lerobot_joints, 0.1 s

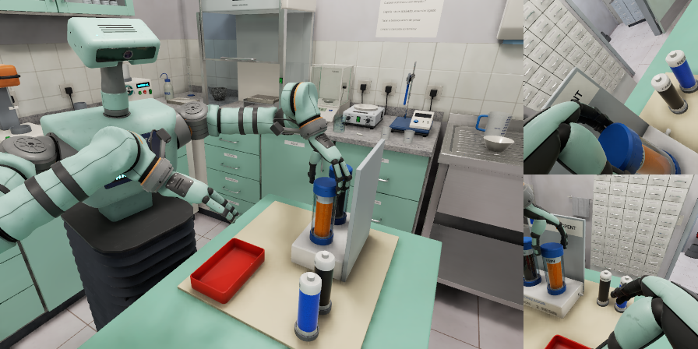R joints 76 57 -41 123 -136 82 -116, 477 -34 216, -6 60 -80, 100 10 0, 81, tips 13 -10 103, 18 89 104, 3 90 105. L joints 82 59 -42 96 99 -108 79, 592 200 215, -1 0 -100, -100 8 1, 62, tips 12 -3 105, 18 -78 105, 3 -77 105. Torso joints 223. Base. Camera 903 -377 536, -60 68 -42, 75 66 0
{"right_j1.pos": 75.6, "right_j2.pos": 56.8, "right_j3.pos": -41.0, "right_j4.pos": 122.7, "right_j5.pos": -136.5, "right_j6.pos": 82.3, "right_j7.pos": -115.9, "right_grip.pos": 100, "right_thumb_x.pos": 12.6, "right_thumb_y.pos": -10.3, "right_thumb_z.pos": 103.3, "right_index_x.pos": 17.8, "right_index_y.pos": 89.0, "right_index_z.pos": 104.3, "right_middle_x.pos": 3.4, "right_middle_y.pos": 89.6, "right_middle_z.pos": 105.3, "left_j1.pos": 81.8, "left_j2.pos": 58.7, "left_j3.pos": -41.7, "left_j4.pos": 96.2, "left_j5.pos": 98.7, "left_j6.pos": -107.7, "left_j7.pos": 78.8, "left_grip.pos": 77, "left_thumb_x.pos": 11.7, "left_thumb_y.pos": -2.7, "left_thumb_z.pos": 104.7, "left_index_x.pos": 17.7, "left_index_y.pos": -77.9, "left_index_z.pos": 105.4, "left_middle_x.pos": 3.3, "left_middle_y.pos": -77.4, "left_middle_z.pos": 105.5, "t1.pos": 223.1, "forward.pos": 0.0, "left.pos": 0.0, "turn_left.pos": 0.0}

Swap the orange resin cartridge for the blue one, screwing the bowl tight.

{"right_j1.pos": 75.7, "right_j2.pos": 56.8, "right_j3.pos": -40.9, "right_j4.pos": 122.5, "right_j5.pos": -136.4, "right_j6.pos": 82.3, "right_j7.pos": -116.0, "right_grip.pos": 100, "right_thumb_x.pos": 12.6, "right_thumb_y.pos": -10.3, "right_thumb_z.pos": 103.3, "right_index_x.pos": 17.8, "right_index_y.pos": 89.0, "right_index_z.pos": 104.3, "right_middle_x.pos": 3.4, "right_middle_y.pos": 89.6, "right_middle_z.pos": 105.3, "left_j1.pos": 76.4, "left_j2.pos": 56.3, "left_j3.pos": -31.8, "left_j4.pos": 89.5, "left_j5.pos": 107.0, "left_j6.pos": -101.8, "left_j7.pos": 42.7, "left_grip.pos": 82, "left_thumb_x.pos": 12.2, "left_thumb_y.pos": 0.4, "left_thumb_z.pos": 104.6, "left_index_x.pos": 17.7, "left_index_y.pos": -78.2, "left_index_z.pos": 105.4, "left_middle_x.pos": 3.0, "left_middle_y.pos": -78.4, "left_middle_z.pos": 105.4, "t1.pos": 222.6, "forward.pos": 0.0, "left.pos": 0.1, "turn_left.pos": 0.0}
